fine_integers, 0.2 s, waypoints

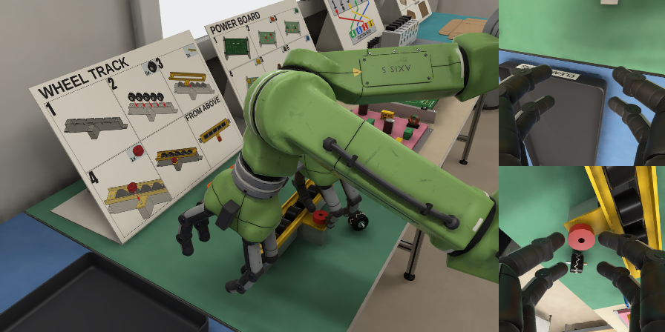R 488 -52 67, -17 -21 -96, 78 -62 0, 33, tips 18 -24 147, 18 25 146, -18 24 147, -18 -24 147. L 599 165 108, 36 -2 -93, -91 23 -36, 60, tips 18 38 146, 18 -38 147, -18 -38 146, -18 38 146. Base. Camera 407 569 528, 29 -80 -52, -94 -34 0
48818,-5162,6663,27075,13019,-3660,3311,1813,-2448,14695,1842,2463,14637,-1842,2408,14654,-1842,-2409,14666,59914,16519,10770,-17645,22328,-3562,5995,1842,3795,14643,1842,-3800,14651,-1842,-3798,14645,-1842,3787,14635,0,0,0

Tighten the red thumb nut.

48753,-5131,6556,27531,12194,-3657,955,1813,-1967,14706,1842,1850,14672,-1842,1553,14657,-1842,-1551,14669,59920,16615,10784,-17615,22390,-3503,6079,1842,3829,14644,1842,-3884,14654,-1842,-3881,14648,-1842,3855,14638,-57,54,2
